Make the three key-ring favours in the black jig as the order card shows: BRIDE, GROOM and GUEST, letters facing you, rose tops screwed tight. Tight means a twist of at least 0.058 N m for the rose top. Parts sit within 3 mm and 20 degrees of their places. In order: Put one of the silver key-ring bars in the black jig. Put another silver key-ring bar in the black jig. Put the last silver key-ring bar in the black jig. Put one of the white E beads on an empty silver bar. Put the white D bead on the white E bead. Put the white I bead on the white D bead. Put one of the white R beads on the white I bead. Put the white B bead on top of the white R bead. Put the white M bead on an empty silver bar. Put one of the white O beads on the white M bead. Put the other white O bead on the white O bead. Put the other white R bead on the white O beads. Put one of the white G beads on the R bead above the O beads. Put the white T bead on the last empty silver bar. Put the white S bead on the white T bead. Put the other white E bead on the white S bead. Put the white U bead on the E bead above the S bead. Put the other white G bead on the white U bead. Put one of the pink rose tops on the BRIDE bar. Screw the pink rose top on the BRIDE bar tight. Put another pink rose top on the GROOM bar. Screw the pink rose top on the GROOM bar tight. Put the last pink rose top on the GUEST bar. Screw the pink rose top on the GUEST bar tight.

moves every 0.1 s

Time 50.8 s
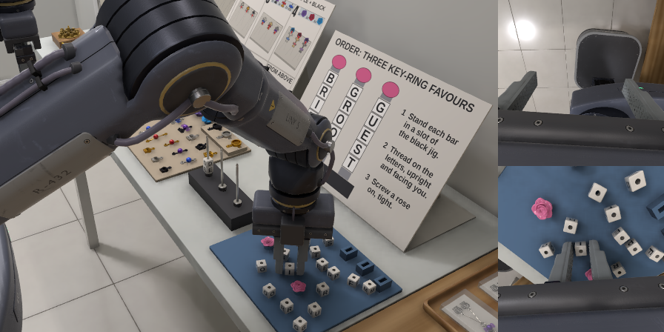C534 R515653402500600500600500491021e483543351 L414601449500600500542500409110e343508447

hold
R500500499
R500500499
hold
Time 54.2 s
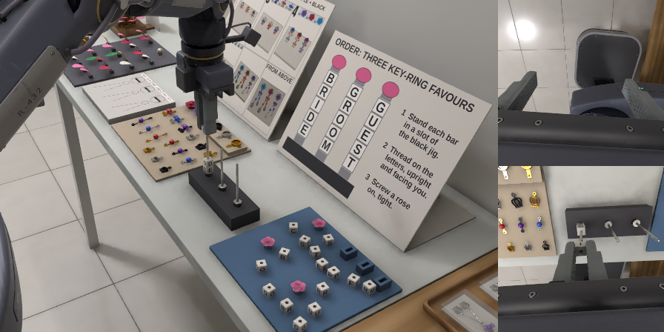C534 R481626459500600500555500417014e457541389 L414601449500600500542500409110e343508447

R500515499
R499519499
R500522499e506511503
R500521498
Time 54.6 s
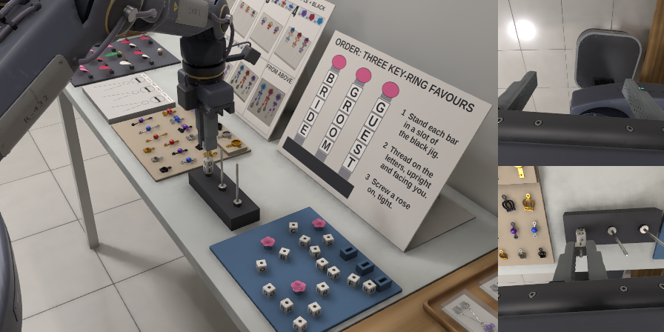C534 R481633459500600500555500417014e458544391 L414601449500600500542500409110e343508447

R500516498
R499509499500500500514
R499503499500500500507
R499501499
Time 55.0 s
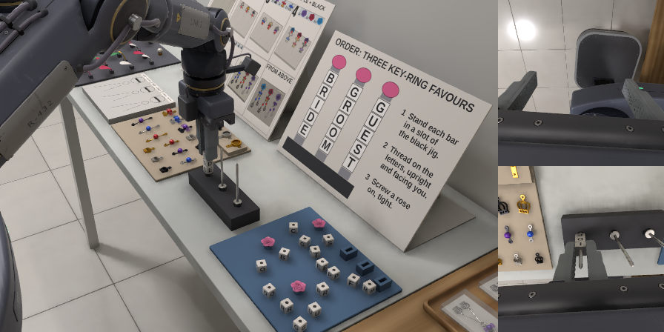C534 R481638459500600500555500417014e459546392 L414601449500600500542500409110e343508447

R500500499
hold
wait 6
R500499498
hold
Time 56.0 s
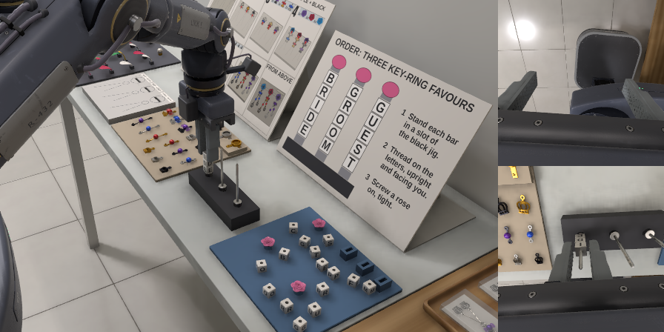C534 R481639459500600500555500417021e459547392 L414601449500600500542500409110e343508447

hold
hold
R499490499
R499478499
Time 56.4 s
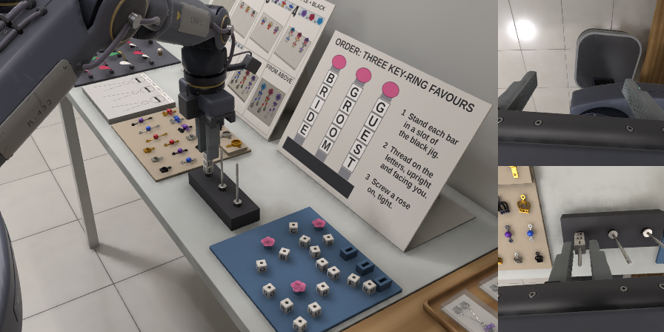C534 R481636459500600500555500417021e459546391 L414601449500600500542500409110e343508447

R499463499
R500453497
R505453490
R511463481500501500500
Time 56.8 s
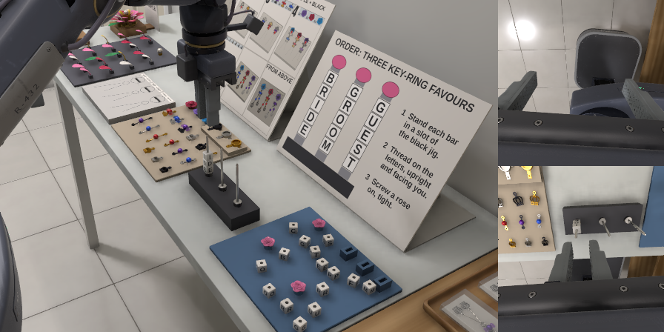C534 R483618457500600500555500416021e457538387 L414601449500600500542500409110e343508447

R519486470500502500500
R525507461500502500500
R527519458500502500500
R527520458500502500500
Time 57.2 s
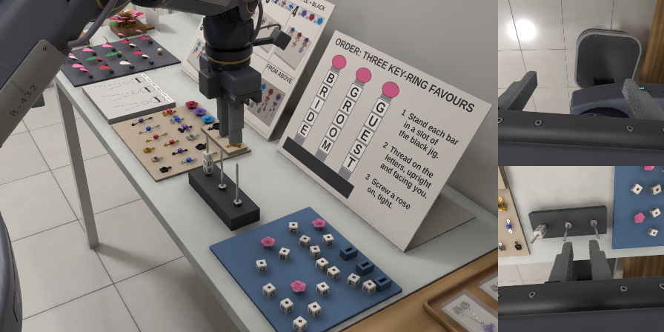C534 R493621441500600500552500415021e462532376 L414601449500600500542500409110e343508447

R526521457500502500500
R526521458500502500500
R527521457500503500500
R526520459
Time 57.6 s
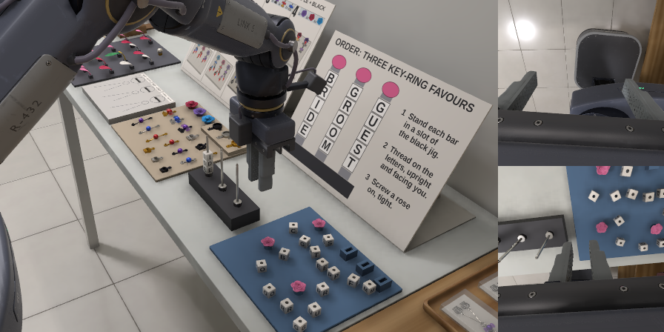C534 R505630423500600500549500413021e468532367 L414601449500600500542500409110e343508447

R527521458500502500500
R526521458500502500500
R526521458500502500500e517509478
R526520460500502499500e516510479
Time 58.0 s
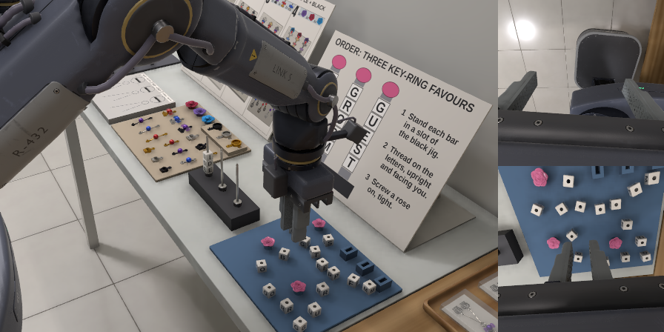C534 R516639407500600500547500412021e475534357 L414601449500600500542500409110e343508447

R524519462500503499500
R521517465
R514511476500501500500
R509507485
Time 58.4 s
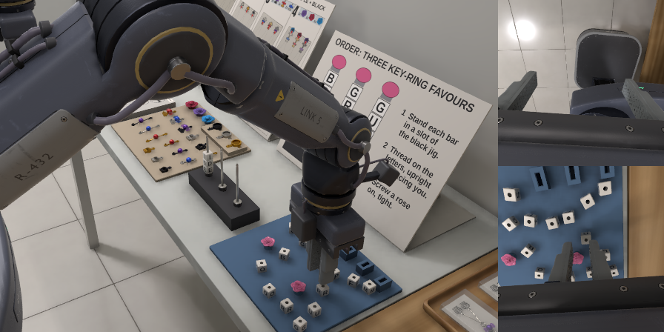C534 R525646392500600500545500410021e480538350 L414601449500600500542500409110e343508447

R504503493
R501500498
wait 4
R499499500
hold
hold
R499499500
hold
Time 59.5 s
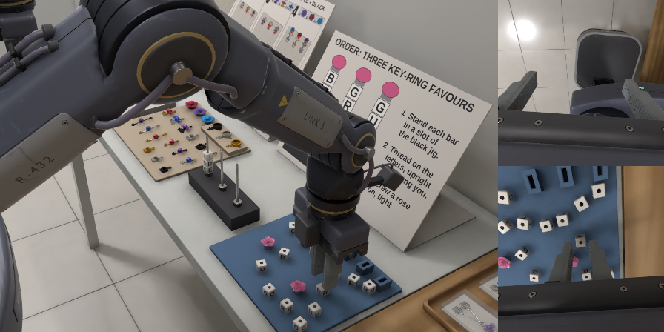C534 R526647392500600500544500410021e481539350 L414601449500600500542500409110e343508447

hold
R500506500
R500512501
R500514500
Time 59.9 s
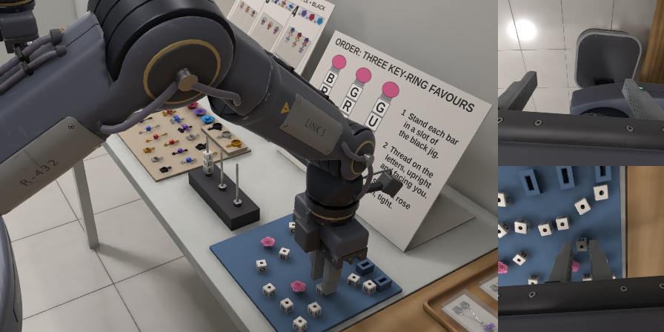C534 R526650392500600500545500410021e482541351 L414601449500600500542500409110e343508447

R499511499
R499506499
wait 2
R499499500500500500487
hold
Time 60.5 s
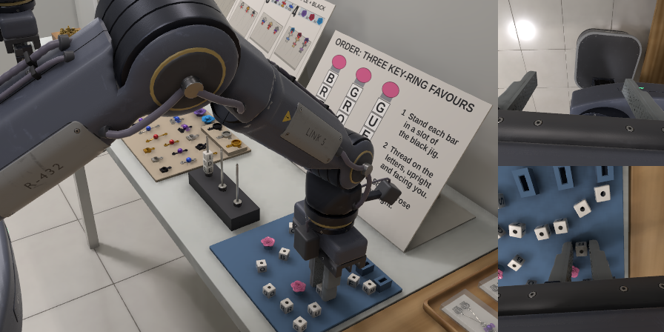C534 R526653392500600500544500410021e483542351 L414601449500600500542500409110e343508447

hold
hold
hold
hold
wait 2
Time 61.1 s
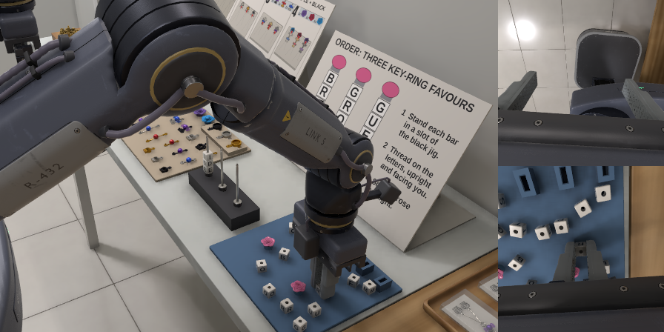C534 R526653392500600500545500410014e483542351 L414601449500600500542500409110e343508447

R499490499
R499479501
R496465505500499500500
R492457511
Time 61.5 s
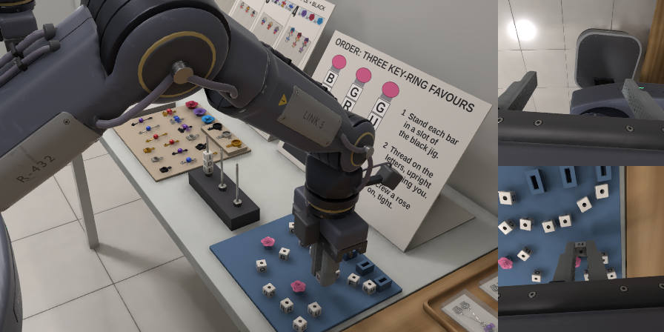C534 R525645393500600500545500411014e480538350 L414601449500600500542500409110e343508447

R486455520500499500500
R480461528500499500500
R475471535500498500500
R473480540500498500500
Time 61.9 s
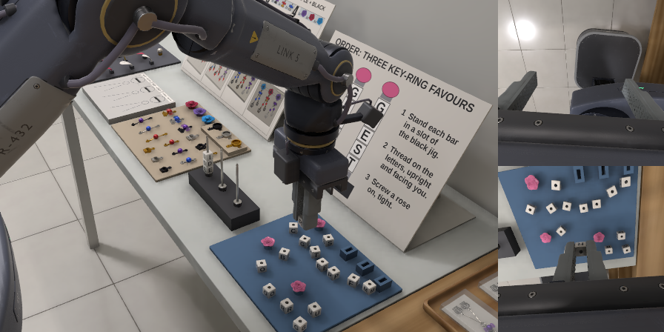C534 R518628404501600500547500412014e473530353 L414601449500600500542500409110e343508447

R471489542499498501500
R470494544500498501500
R470496543500498500500
R469495544501497500500
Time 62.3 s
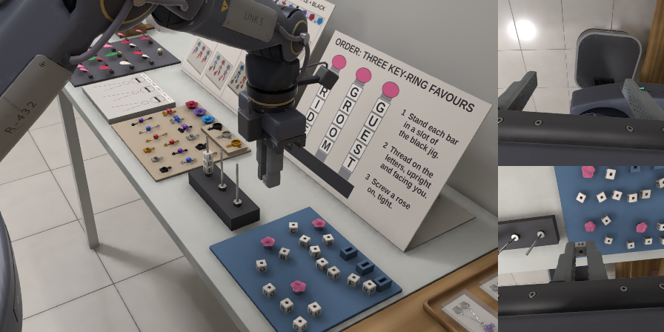C534 R505625424500600500549500413014e468530365 L414601449500600500542500409110e343508447

R471495542501497500500
R471495542500498500500
R470495543500498500500
R471496543501498500500
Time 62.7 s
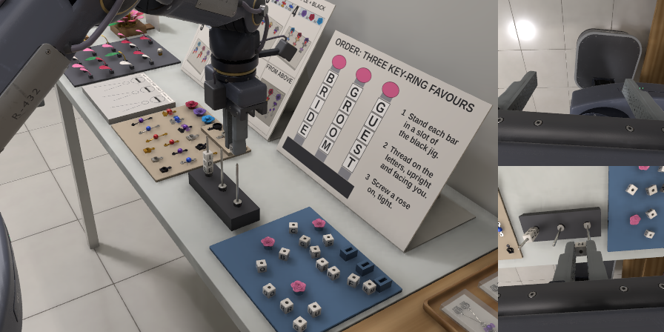C534 R492623443500600500553500415014e462533377 L414601449500600500542500409110e343508447

R473496539501498500500e490514526
R476496534500498500500e490514523
R483497524e491511518
R488498515501499500500e494507512
